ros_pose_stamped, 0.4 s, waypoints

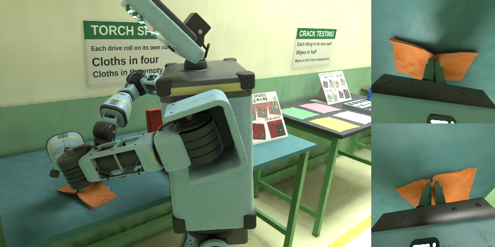R 383 -189 37, 13 15 -98, -80 60 -1, 10. L 433 -115 36, -11 -15 -98, 81 -59 0, 3. Base. Camera 32 886 665, 0 -95 -32, -100 -1 4
right_pose: {position: {x: 0.3825, y: -0.1889, z: 0.0373}, orientation: {x: -0.443, y: 0.891, z: 0.041, w: 0.093}}
right_gripper: {position: 0.0098}
left_pose: {position: {x: 0.4333, y: -0.1147, z: 0.0364}, orientation: {x: 0.888, y: 0.450, z: -0.082, w: 0.040}}
left_gripper: {position: 0.0035}
base: {forward: 0.0000, left: 0.0000, turn_left: 0.000}

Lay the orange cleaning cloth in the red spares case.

right_pose: {position: {x: 0.3824, y: -0.1891, z: 0.0370}, orientation: {x: -0.443, y: 0.891, z: 0.041, w: 0.092}}
right_gripper: {position: 0.0318}
left_pose: {position: {x: 0.4332, y: -0.1148, z: 0.0359}, orientation: {x: 0.888, y: 0.450, z: -0.082, w: 0.040}}
left_gripper: {position: 0.0000}
base: {forward: 0.0001, left: 0.0000, turn_left: 0.000}
